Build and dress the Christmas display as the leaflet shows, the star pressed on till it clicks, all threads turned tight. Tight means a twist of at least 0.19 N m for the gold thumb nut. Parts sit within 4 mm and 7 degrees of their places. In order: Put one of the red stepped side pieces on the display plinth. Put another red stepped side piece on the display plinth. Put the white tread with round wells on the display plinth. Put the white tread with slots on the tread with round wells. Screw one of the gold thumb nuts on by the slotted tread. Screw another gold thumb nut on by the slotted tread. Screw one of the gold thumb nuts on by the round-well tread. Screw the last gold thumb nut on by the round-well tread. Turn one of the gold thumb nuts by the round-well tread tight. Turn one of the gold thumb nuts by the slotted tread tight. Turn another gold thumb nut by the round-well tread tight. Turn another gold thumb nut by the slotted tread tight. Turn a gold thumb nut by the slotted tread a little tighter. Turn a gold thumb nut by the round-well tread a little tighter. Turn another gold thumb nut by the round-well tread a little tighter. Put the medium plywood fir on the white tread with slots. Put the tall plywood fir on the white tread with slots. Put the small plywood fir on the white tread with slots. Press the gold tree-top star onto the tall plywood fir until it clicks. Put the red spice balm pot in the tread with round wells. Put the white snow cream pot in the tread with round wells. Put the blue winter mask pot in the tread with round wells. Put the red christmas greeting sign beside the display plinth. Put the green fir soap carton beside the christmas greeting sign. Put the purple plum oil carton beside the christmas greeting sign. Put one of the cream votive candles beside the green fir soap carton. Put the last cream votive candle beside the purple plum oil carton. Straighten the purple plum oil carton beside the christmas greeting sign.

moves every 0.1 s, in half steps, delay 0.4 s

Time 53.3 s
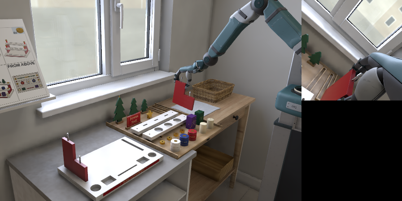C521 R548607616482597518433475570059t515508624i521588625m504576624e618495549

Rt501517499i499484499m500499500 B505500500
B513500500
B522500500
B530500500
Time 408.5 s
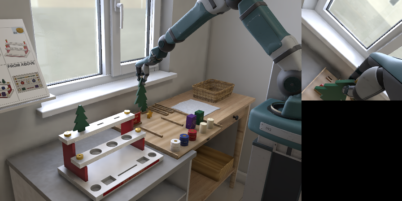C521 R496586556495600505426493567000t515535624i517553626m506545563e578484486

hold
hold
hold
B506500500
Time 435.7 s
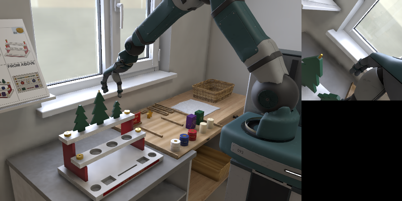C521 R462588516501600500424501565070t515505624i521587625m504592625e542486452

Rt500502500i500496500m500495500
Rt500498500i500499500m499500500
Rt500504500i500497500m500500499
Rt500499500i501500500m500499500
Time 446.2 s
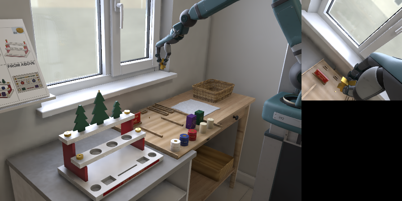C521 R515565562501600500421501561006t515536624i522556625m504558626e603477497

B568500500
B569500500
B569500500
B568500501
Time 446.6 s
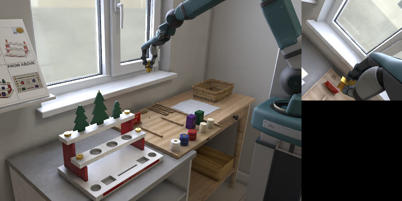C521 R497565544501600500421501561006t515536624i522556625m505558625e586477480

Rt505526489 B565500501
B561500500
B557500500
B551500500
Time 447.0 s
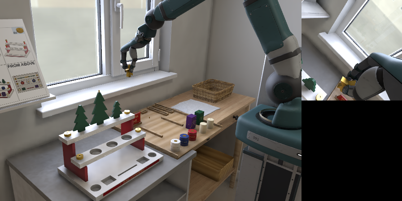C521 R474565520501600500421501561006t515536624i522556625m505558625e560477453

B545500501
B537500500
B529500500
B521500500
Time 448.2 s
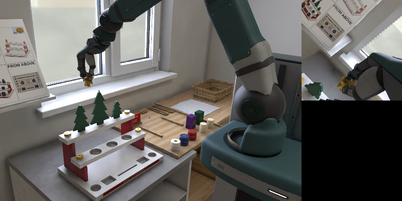C521 R444565488501600500421501561006t516536624i522556625m505557625e532477424

hold
R523500527501508501500
R544502552504514504500
R540516545504512504500
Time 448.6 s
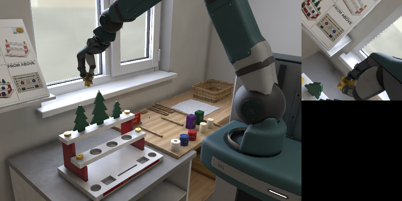C521 R443565488501600500421501561006t516536624i522556625m505557625e532477424

R522528526
R508524511500502500500
R503514506500502500500
hold
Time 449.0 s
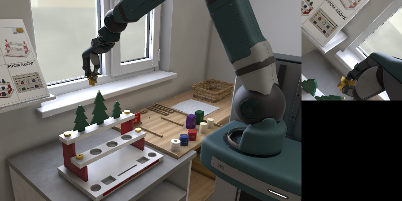C521 R448565494499600501424499565006t516536624i522556625m505557625e534477425

hold
hold
hold
hold
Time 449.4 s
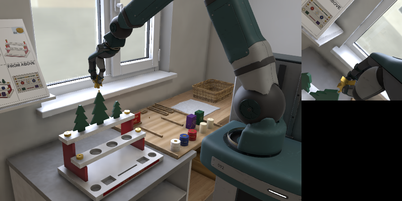C521 R451570497498600502426498567006t516536624i522556625m505557625e534478427

R503502500
R503506500
R501508499
R501508499
R500508500
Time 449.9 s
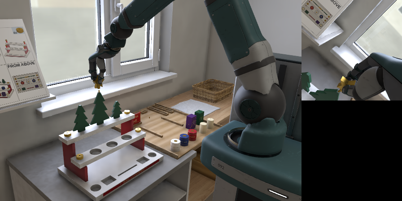C521 R451570497498600502426498567006t516536624i522556625m505557625e534478427

R500506500
R500504500
hold
Rt505526489
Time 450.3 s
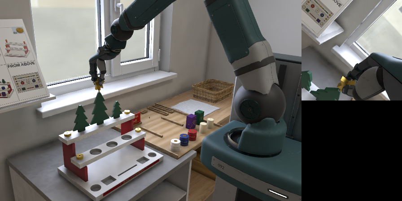C521 R451572497498600502426498567006t516536624i522556625m505557625e534478427

hold
hold
hold
hold
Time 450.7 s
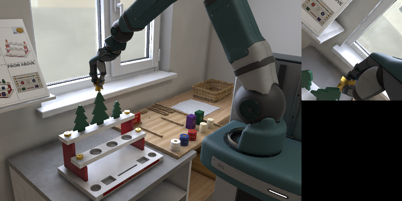C521 R451573497498600502426498567006t516536624i522556625m505557625e533478428

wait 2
R500506500
R500514500
R500520500
R500520500
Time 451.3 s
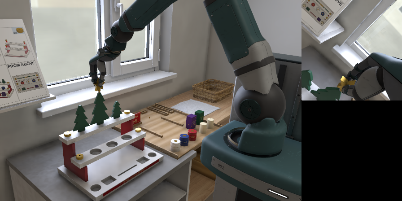C521 R451573497498600502426498567006t517536624i522556626m505557625e533478428

R501528499
R500534500
Rt502527488m499491496
R501532499
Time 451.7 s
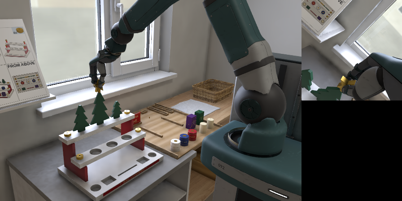C521 R451574497498600502426497567006t517536624i522556625m505557625e533479428

hold
hold
R503520500
R501510499
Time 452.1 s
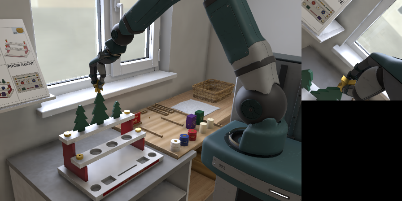C521 R451575497497600503426496567006t516536624i522556625m504557625e532479429

R500500500
R501490499
R501490499
hold
R500498500
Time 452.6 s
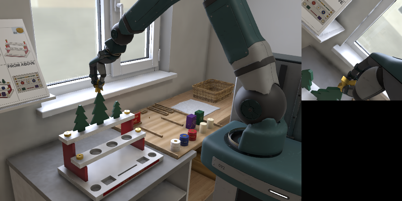C521 R451574497498600502426497567006t516536624i522556625m503557625e533479428

hold
R500500500
R500506500501498499500
R499510499
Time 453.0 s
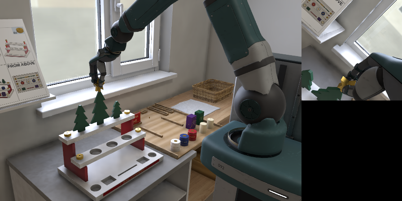C521 R451573497498600502426497567006t515536624i522556625m503557625e533478428

R499508499
hold
hold
Rt501514496i499491497m501495498
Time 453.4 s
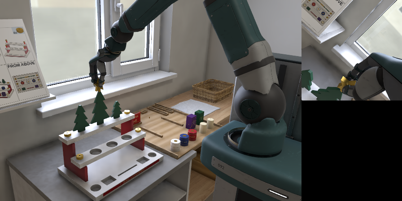C521 R451573497498600502426497567006t515536624i522556625m503557625e533478428

Rt500501500i500499500m500499500
Rt500498500i500502500m500502500
Rt500497500i500504500m499504500
Rt500491499i500511499m500511499
Rt500488500i499513500m500511500
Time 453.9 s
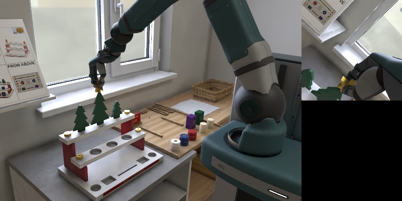C521 R451574497498600502425497567007t515535624i522557626m504557625e533479428

Rt500493500i499509500m501508500
Ri499503500
Rm501500500
hold
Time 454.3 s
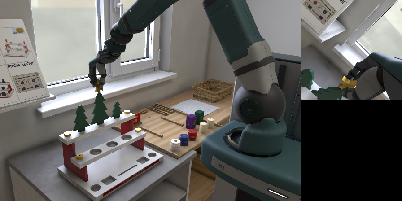C521 R451574497499600502425498567025t515527624i522567625m503567625e533479428

R500488500
R500470500
R500456500
R500452500
R500464500
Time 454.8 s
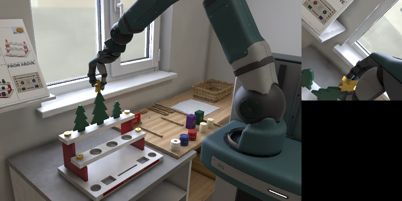C521 R451574497499600502425498567031t515524624i521570625m504569625e533478428

R500482500
hold
hold
hold
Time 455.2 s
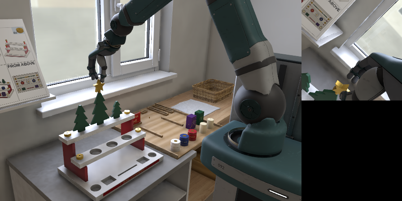C521 R451566497499600502425497567031t515524624i521570625m504569625e535477426

hold
hold
R499500499
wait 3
Ri500501501
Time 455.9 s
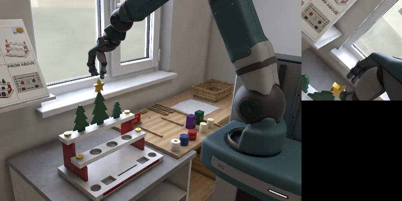C521 R451564497499600502425498567031t515524624i521570625m504569625e536476425

Rt500492502i499510502m500492496
Rt500479502i497523502m501479478
Rt500471500i495530498m501478463
Rt500472497i497524497m500486460
Ri496515496m501494472
Rm501498486
hold
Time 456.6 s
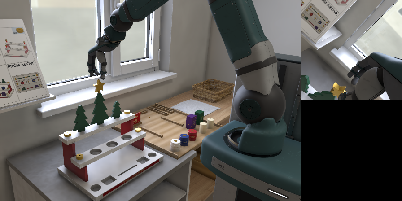C521 R451564497499600502425498567040t515516626i520581628m506559618e536476425

hold
R513476465504492499500t500511501i499483501m500500499
R523454426509482497500
R509460400514468495500t500514501i500486501
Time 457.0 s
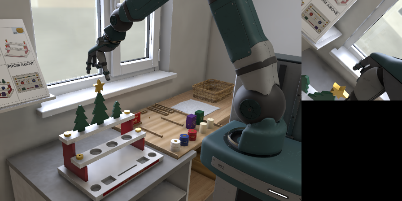C521 R451564497499600502425498567071t515488623i516605624m506544576e536476425

R485484389517456492500t500512500i500495500
R467498388519452490500t500502500i500496500
R464502385520450492500t501510500i501487499m500500498
R467500379521448493500t500503500i500497500m501500500
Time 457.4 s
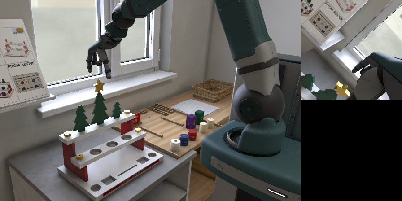C521 R453559490499600505421496561056t515496624i515591625m506544574e541473419

R466500378521448496500t500516499i501489499m500500498
R464502379521448496500t500501500i500504501m500500501
R467502379523448498500t500499500i500504500
R469500378523448500500
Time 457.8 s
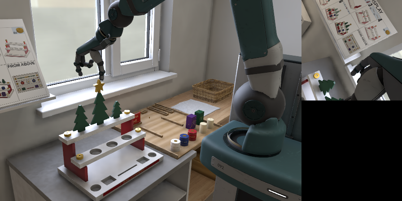C521 R449557467500598520405494530043t515505625i515583625m506544574e547470410

R469502378523450500500
R469504378523450500500
R471502386521452502500
R482500426513470502500
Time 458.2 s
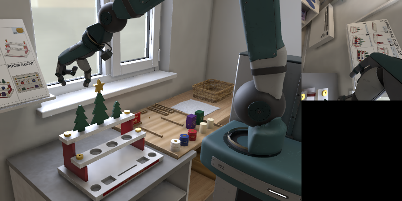C521 R441557440491592537401496485036t515512625i515582625m506544574e550469404

R492500469
hold
hold
hold
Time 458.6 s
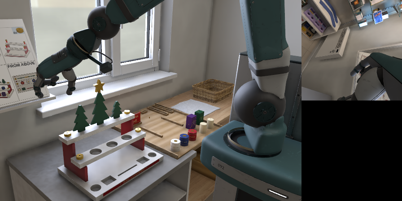C521 R435557419477586546411500455038t515510624i515583625m506544574e549469401

R500500497
hold
R499500499
hold
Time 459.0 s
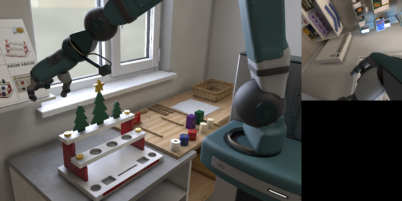C521 R434557415475585546413501451038t515510624i515583625m506544574e549469401

hold
hold
B499500500
B494500500
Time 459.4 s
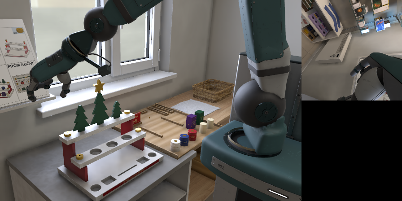C521 R434557415474585546413501451038t515510624i515583625m506544574e549469401

B488500500
B481500500
B475500500
B468500499
B463500499
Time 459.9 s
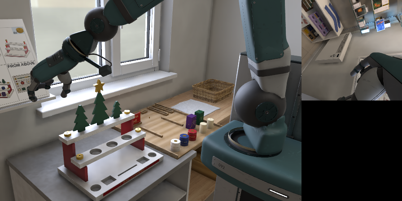C521 R435557416475585546413501451038t515510624i515583625m506544574e549469402

B457500499
B452500500
B448500500
B444500499
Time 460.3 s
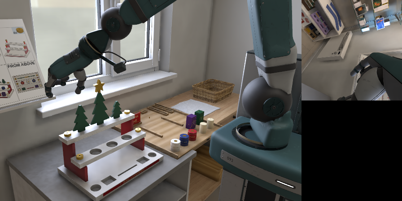C521 R443557425475585546413501451038t515510624i515583625m506544574e557469409

B439500499
B435500499
B433500499
B431500499
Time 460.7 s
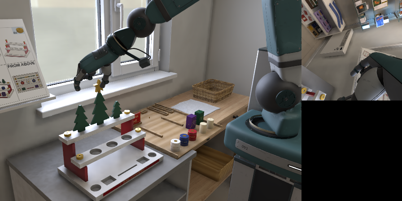C521 R459557441475585546413501451038t515510624i515583625m506544574e571469424

B429500499
B428500499
B428500499
B428500499
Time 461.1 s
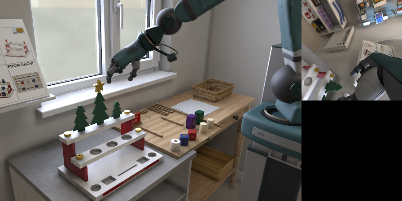C521 R479557462475585546413501451038t515510624i515583625m506544574e590469444

B428500499
B430500499
B432500499
B434500500
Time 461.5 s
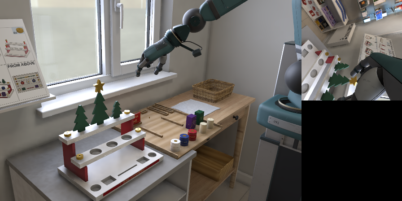C521 R501557485475585546413500451038t515510624i515583625m506544574e612469467

B436500500
B440500499
B444500499
B449500499
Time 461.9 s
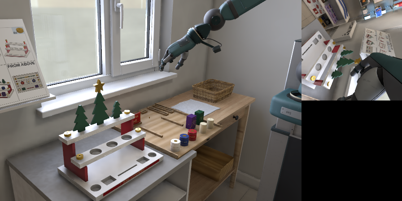C521 R525557509475585546413500451038t515510624i515583625m506544574e639469494

B453500500
B459500500
B464500500
B470500499
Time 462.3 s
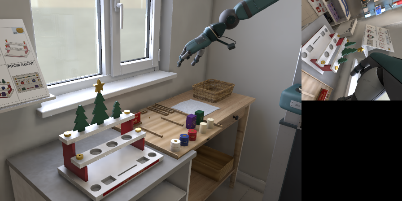C521 R540557526475585546412500452038t515510624i515583625m506544574e653469508

B476500499
B483500500
B489500500
hold
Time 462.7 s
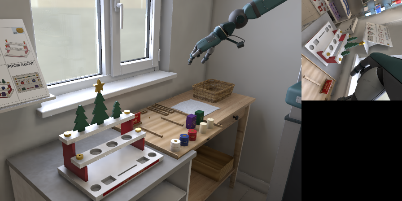C521 R553557538475585546412500452038t515510624i515583625m506544574e666469521

hold
hold
hold
hold
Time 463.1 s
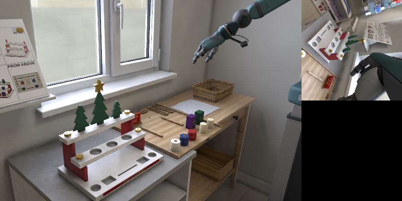C521 R558557543475585546412500452038t515510624i515583625m506544574e672469527

hold
hold
R499550499
R499600499
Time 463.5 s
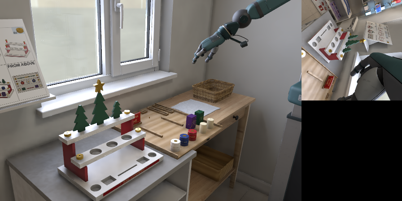C521 R557557543475585546412500452038t515510624i515583625m506544574e672469527

R499620499
R499618499
R500616497
R500616497
